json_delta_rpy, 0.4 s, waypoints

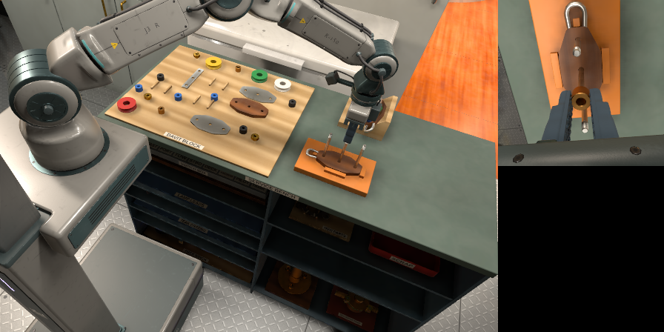R 427 -565 940, 0 -1 -100, 100 -4 0, 18. Base. Camera -315 -535 1585, 62 20 -76, 38 -92 7

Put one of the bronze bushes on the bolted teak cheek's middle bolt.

{"arm": {"position": {"x": -0.1, "y": -0.1, "z": -50.4}, "grip": 0.00}}
